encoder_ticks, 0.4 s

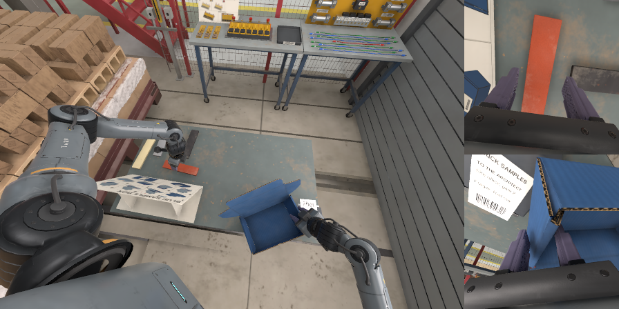R joints 29 34 -47 96 -60 -35 27, 479 -99 134, 26 39 -88, -96 15 -22, 40. L joints 44 72 -85 93 -62 -26 45, 301 524 73, -11 24 -97, 90 44 0, 68. Torso joints 628. Base. Head 41 62. Camera 208 43 892, 35 31 -88, 66 -75 0
2373,2435,1515,3141,1366,1648,2359,40,2550,2872,1082,3107,1343,1756,2556,68,628,0,0,2048,2517,2753

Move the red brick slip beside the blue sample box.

2372,2435,1515,3143,1367,1648,2359,40,2503,2806,1064,3006,1423,1758,2517,68,628,0,0,2048,2517,2753
